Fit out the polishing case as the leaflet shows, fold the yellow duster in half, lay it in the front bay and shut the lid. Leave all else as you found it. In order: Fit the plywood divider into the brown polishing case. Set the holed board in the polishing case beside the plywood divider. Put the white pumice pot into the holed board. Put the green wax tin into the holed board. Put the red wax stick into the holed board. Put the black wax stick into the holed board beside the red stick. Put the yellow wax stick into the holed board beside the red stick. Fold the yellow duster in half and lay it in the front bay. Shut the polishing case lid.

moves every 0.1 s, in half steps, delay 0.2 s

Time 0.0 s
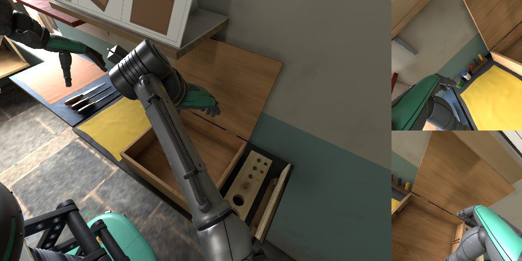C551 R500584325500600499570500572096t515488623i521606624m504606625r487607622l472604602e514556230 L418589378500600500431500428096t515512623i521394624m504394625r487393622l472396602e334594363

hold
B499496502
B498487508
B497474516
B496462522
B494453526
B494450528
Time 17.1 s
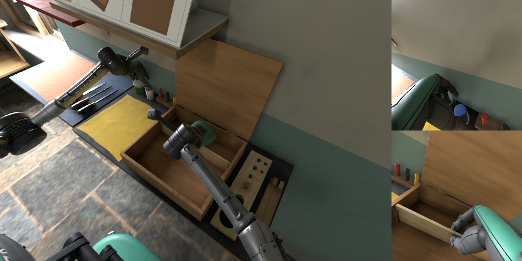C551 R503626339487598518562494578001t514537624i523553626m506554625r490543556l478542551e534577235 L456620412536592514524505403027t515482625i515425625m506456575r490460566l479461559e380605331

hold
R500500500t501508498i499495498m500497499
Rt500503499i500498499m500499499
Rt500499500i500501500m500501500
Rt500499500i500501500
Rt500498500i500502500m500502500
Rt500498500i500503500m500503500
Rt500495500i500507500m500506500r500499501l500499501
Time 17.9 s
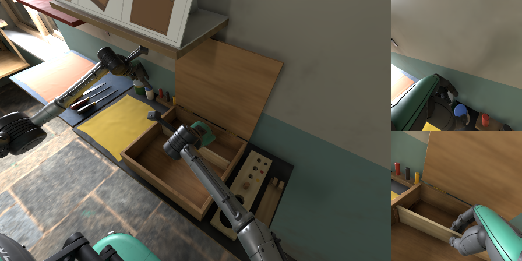C551 R503627339487598518563494578005t514535624i524555626m506556625r490543556l478542551e534577235 L455620413536592514524505403027t515482625i515425625m506456575r490460566l479461559e379605331

Rt501490500i500513500m500511500r500499502l501497503
Ri500512500m500511501r500498506l501497504
Rr500499504l501499505
Rr500499506l500500504
Rr500499505l500500502
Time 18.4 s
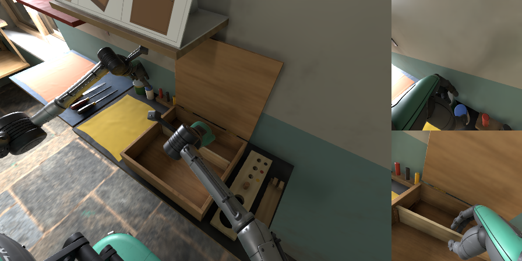C551 R503627339487598518563494578028t515525624i524569626m506568626r490541560l479539555e534577235 L455620413536592514524505403027t515482625i515425625m506456575r490460566l479461559e379605331

Rl500500502
Rl500500502
R499496498r500500501
R499478498
R502458496500498500500l501500501e506476498
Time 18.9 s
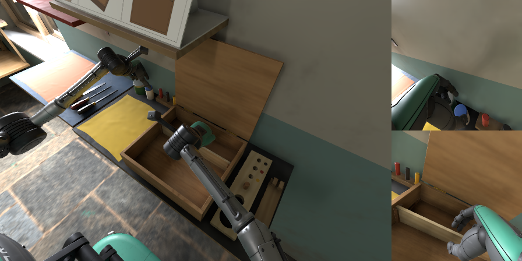C551 R503627339487598518563494578030t515524624i524569626m506569626r490540565l478539559e534577235 L455620413536592514524505403027t515482625i515425625m506456575r490460566l479461559e379605331

R518448484502488499500
R535452467503478498500
R550466453505468496500
R558478444504464495500
R560486443504462495500
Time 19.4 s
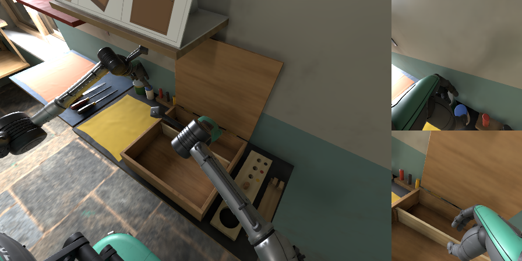C551 R510616331486597518548491587030t515524624i524569626m506569626r490540566l479539559e538571225 L455620413536592514524505403027t515482625i515425625m506456575r490460566l479461559e379605332

R559490446503462498500
R559494446503462498500
R561498447504462495500
R561504447504462495500e497488440
R562510449505462496500
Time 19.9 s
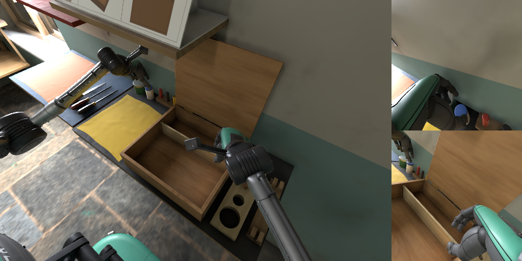C551 R526614317484598516516487598030t515524624i524569626m506569626r490540566l479539559e540568203 L455620413536592514524505403027t515482625i515425625m506456575r490460566l479461559e379605332

R560516450505462496500
R554524455505462496500
R545530464504466495500
R537530473502470496500
R526526481503478498500
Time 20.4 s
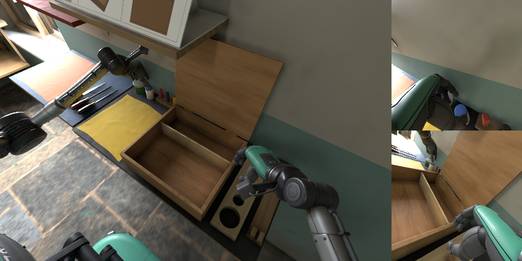C551 R539619307483597514487483598030t515524624i524569626m506569626r490540566l479539559e539569194 L455620412536592514524505403027t515482625i515425625m506456575r490460566l479461559e379605332

R516520488502484499500
R507512492
hold
hold
R500500500
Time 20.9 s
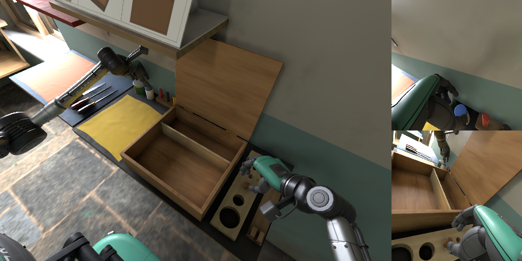C551 R543623304482597513475482595030t515524624i524569626m506569626r490540566l479539559e539571195 L455620413536592514524505403027t515482625i515425625m506456575r490460566l479461559e379605332

R500500500500498500500
R502508499
R500518497
R500526497499500498500
R499526498
R499522498
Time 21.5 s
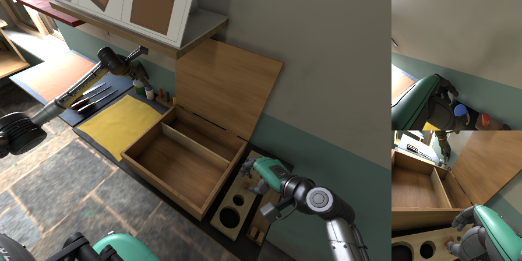C551 R543626303482597513475482595030t515524624i524569626m506569626r490540566l479539559e539572195 L455620413536592514524505403027t515482625i515425625m506456575r490460566l479461559e379605332

R498518501
R498510501
hold
hold
hold
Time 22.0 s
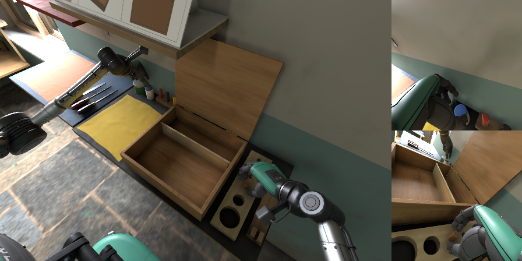C551 R543631303483598513474483595030t515524624i524569626m506569626r490540566l479539559e539573195 L455620413536592514524505403027t515482625i515425625m506456575r490460566l479461559e379605332

hold
Rt500503500i500496500m500496500
Rt500505500i500494500m500494500
Rt500505500i500494500
Rt500505500i500494500m501494500
Rt500504500i500494500m501494500
Rt500504500i500494500m500494500
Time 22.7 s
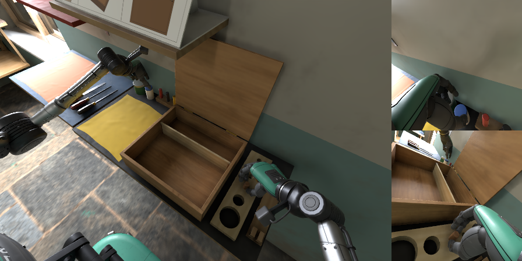C551 R543631303483598513474483595018t515530624i524563626m506563626r490540566l479539559e539573195 L455620413536592514524505403027t515482625i515425625m506456575r490460566l479461559e379605332

Rt500499500i500493500m500494500
Rt500499500i500493500m500494500
R500500500i500493499m500499499
Rt500507498i499497498m499496497
Rt501514496i499497497m499494496r500500497l500500498
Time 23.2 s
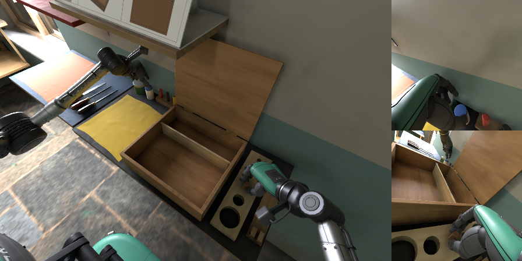C551 R543630303483598513474483595010t515530625i524554626m507556627r490540566l479539559e539573195 L455620413536592514524505403027t515482625i515425625m506456575r490460566l479461559e379605332

Rt501515496i498497498
R502496499i499495498r500500497l500500497
R500482500m500493497r500500497
R500464500t501511497r500500497l501501498
R497440500t501512497r500500497l501501498
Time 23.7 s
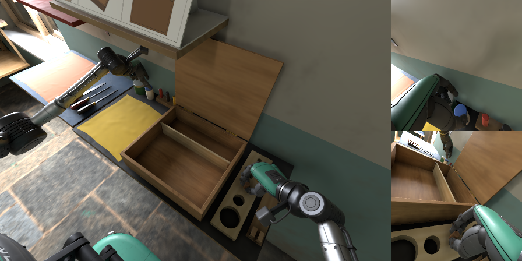C551 R543630303483598512474483595007t515533624i524554625m506557625r490540562l479540556e539573195 L456620413536592514524505403027t515482625i515425625m506456575r490460566l479461559e379605332

R494418499500502500500t500513496r500500497l500501498e502470489
R486402501500510500500t500514496i498494498m499491496l500500498
R476400501500520500500t501516494i498493497m499490495r500501497l500500498
R467414502500530500500t501517494l500500498
R464430502499534498500l500501498
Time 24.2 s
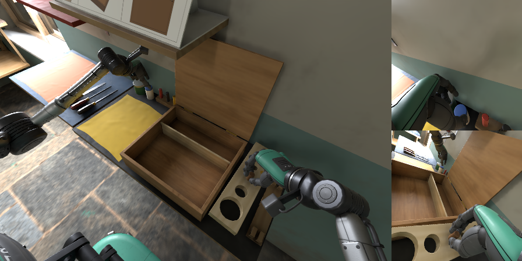C551 R539607303484598514484483597006t515534624i524553625m506557626r491540558l479541553e539567192 L456620413536592514524505403027t515482625i515425625m506456575r490460566l479461559e379605332

R461450504497536500500m500489495r499501499
R459464505497538500500
R459474505498540501500
R458480507498538501500r500502499
R456484508500538500500
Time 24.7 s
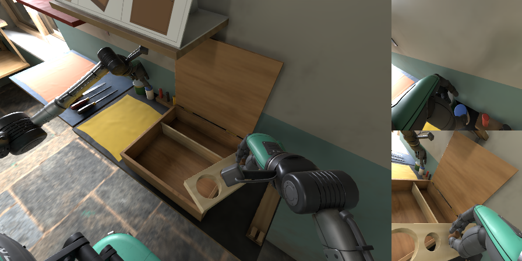C551 R531597305490598517513485598006t516534624i524553625m507557626r490541557l478541551e538563189 L456620413536592514524505403027t515482625i515425625m506456575r490460566l479461559e379605332

R453486510499538498500
R448490517499538498500e508490551
R445494523497538500500e510490570
R443502537498538501500e510494587
R447512549500538500500
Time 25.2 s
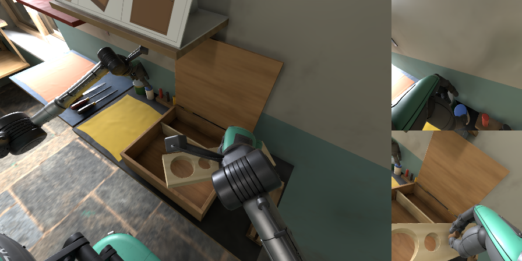C551 R519595308496598518545486588006t516534624i524553625m507557626r490543556l478541551e540561199 L456620413536592514524505403027t515482625i515425625m506456575r490460566l479461559e379605331

R458516561499540498500
R470518564497540500500
R481518564497538500500
R489516563499538498500
R494514562499538498500
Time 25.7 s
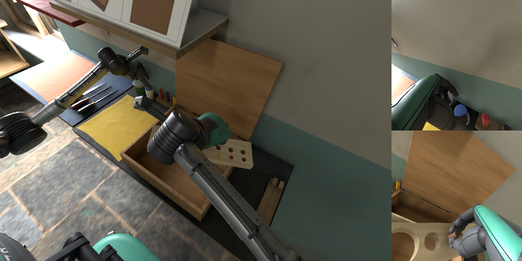C551 R509599323503599516572487568006t516534624i524553625m507557626r490543556l478541551e538562228 L456620413536592514524505403027t515482625i515425625m506456575r490460566l479461559e379605332

R498512561500538500500e460498587
R500512560499536498500e457496579
R501508559499536498500
R500508550499532498500
R500506540500526500500t499516494i498495498m499488494
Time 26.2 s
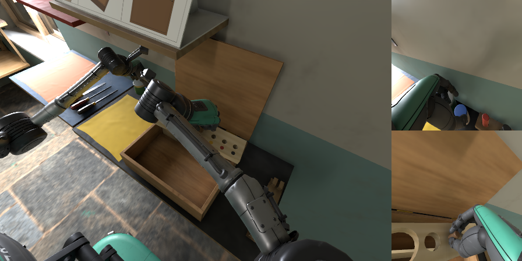C551 R509603341509599513592487537006t516534624i524553625m507557626r490543556l478541551e527562250 L455620413536592514524505403027t515482625i515425625m506456575r490460566l479461559e379605332

R501504529500518500500
R500500520502512499500
R500500510500506497500
hold
hold
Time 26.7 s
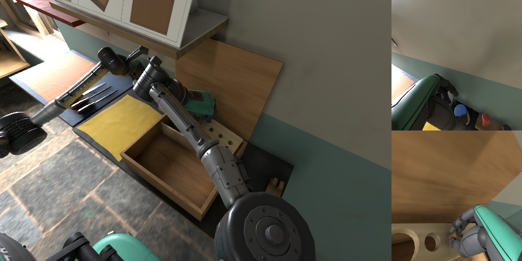C551 R509604347511599511596486526006t515534624i523554625m507557626r490543556l478541551e520563259 L455620413536592514524505403027t515482625i515425625m506456575r490460566l479461559e379605332

hold
hold
hold
R500496500
hold
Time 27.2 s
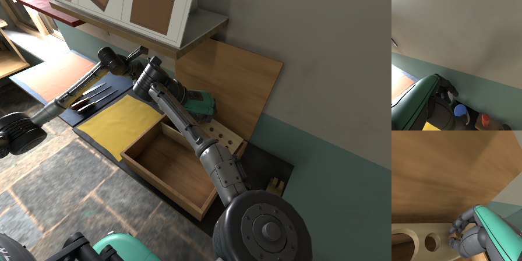C551 R509604346512599511596486526006t515534624i523554625m507557626r490543556l478541551e520563259 L456620413536592514524505403027t515482625i515425625m506456575r490460566l479461559e379605332

hold
hold
R501506502494498499500
R501514504490496497500
R502518506489496498500
R501516504492496499500
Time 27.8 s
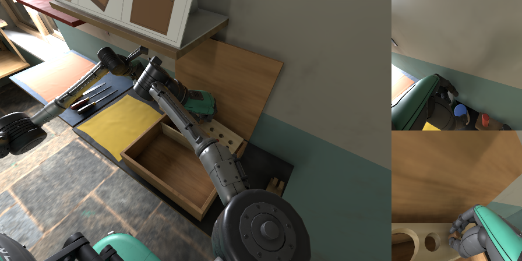C551 R510606347512599508595486527006t515534624i523554625m507557626r490543556l478541551e519563260 L455620413536592514524505403027t515482625i515425625m506456575r490460566l479461559e379605332

R501516502494498499500
R502516499
R502516499498500497500
R500514497495500494500
R499512498494500492500
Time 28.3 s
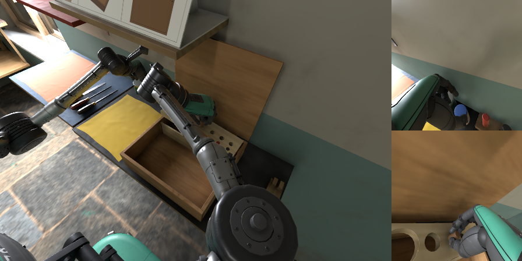C551 R510611347514599503594486530006t515534624i523554625m507557626r490543556l478541551e518565261 L456620413536592514524505403027t515482625i515425625m506456575r490460566l479461559e379605332

R497510502494500492500
R498506501
Ri499496499m499488493
hold
hold
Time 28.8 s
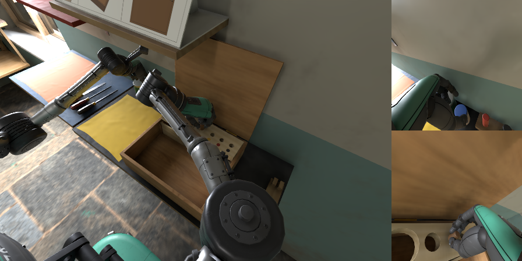C551 R510613347518598499594483530007t515534624i524554625m507557626r490543556l478541551e516565263 L455620413536592514524505403027t515482625i515425625m506456575r490460566l479461559e379605332

R502498503500498497500
R503500508499498496500
R502508506499500496500
R500516503502500496500e497502502
R499528498e502506496
